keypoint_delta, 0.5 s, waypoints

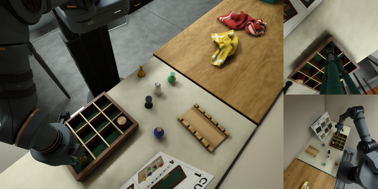R -243 600 120, 0 100 0, -71 0 -70, 20. Base. Camera 672, -3 84 54, 100 3 0

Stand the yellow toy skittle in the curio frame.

R500501500512500512488500488 B500500500
